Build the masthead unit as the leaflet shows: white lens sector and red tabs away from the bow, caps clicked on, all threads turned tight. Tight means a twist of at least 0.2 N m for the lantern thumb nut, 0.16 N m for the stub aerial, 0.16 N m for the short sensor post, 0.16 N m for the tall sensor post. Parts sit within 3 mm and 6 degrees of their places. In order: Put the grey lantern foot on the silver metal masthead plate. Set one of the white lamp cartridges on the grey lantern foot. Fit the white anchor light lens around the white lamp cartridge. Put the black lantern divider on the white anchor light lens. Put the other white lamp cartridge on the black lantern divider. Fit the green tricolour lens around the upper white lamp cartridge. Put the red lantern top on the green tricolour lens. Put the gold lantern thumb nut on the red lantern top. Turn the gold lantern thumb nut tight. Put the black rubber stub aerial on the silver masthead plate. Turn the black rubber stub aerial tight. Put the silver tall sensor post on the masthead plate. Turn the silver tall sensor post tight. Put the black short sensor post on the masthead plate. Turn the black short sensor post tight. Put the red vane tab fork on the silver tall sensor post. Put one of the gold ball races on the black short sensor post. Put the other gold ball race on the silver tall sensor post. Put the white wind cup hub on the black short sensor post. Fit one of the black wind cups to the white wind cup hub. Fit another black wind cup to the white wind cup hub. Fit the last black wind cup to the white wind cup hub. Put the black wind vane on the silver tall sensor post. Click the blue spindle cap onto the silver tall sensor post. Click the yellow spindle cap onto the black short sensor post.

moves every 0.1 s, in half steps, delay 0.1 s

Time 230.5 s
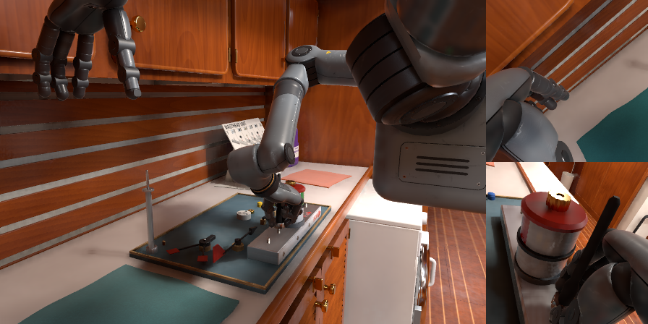C511 R524578454496594533593491537017t517528624i525561625m506562624r486543556e542483483 L455498361500600500586500450096t517513622i529394623m506393625r482393621e538454282

R500504500
R500504500
R500504500
R501504499
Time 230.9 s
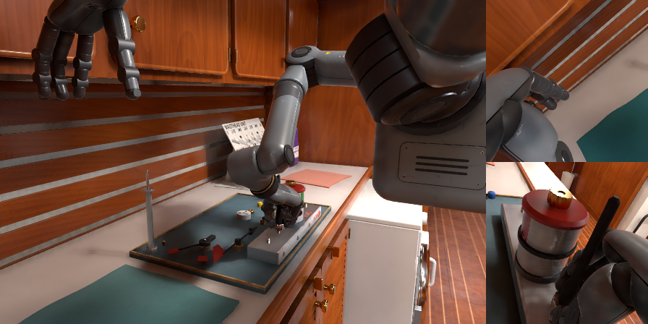C511 R524579454496594533593491537017t517528624i525561625m506562624r486543556e542484483 L455498361500600500586500450096t517513622i529394623m506393625r482393621e538454282

R501504499
R500504500
R501506501
R501510501
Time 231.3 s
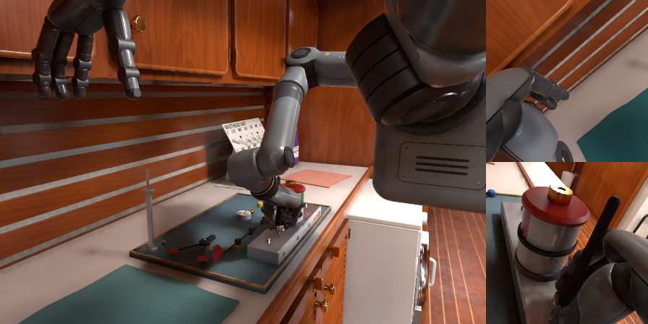C511 R524580454496594533593491537017t517528624i525561625m506562624r486543556e541484483 L455498361500600500586500450096t517513622i529394623m506393625r482393621e538454282

R500510500
R500498500
hold
hold
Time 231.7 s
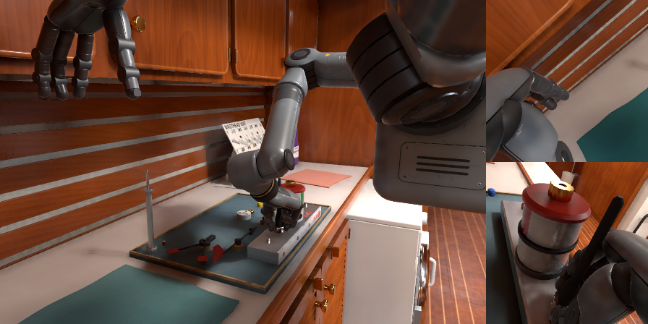C511 R524580454496594534593491537017t517528624i525561625m506562624r486543556e541485483 L455498360500600500586501450096t517513622i529394623m506393625r482393621e538454282

hold
hold
hold
R501500501499526501500
R499500501499550504500
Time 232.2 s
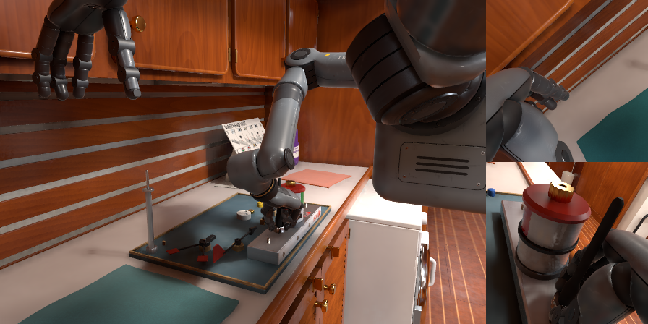C511 R524580454496594533593491537017t517528624i525561625m506562624r486543556e541485483 L455498361500600500586500450096t517513622i529394623m506393625r482393621e538454282

R499500501497560506500
R499500501496566504500e522502523
R497500503496586504500 Le500500500
R496500504500606503500
